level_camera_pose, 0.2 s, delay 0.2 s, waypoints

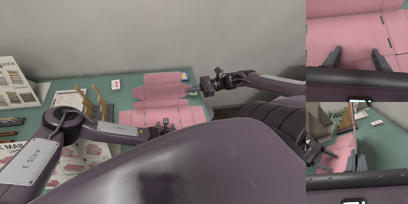R 188 546 389, -96 27 -3, 1 15 99, 3. L 72 676 236, 12 71 70, 98 0 -17, 70. Base. Head -26 60. Camera 1514, 0 87 50, 100 0 0
R547637347404527497501515599003 L518669309512571570598500483070 B500500500 E500500

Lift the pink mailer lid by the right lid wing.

R548638332406533493484473595001 L518672309512572568598500482070
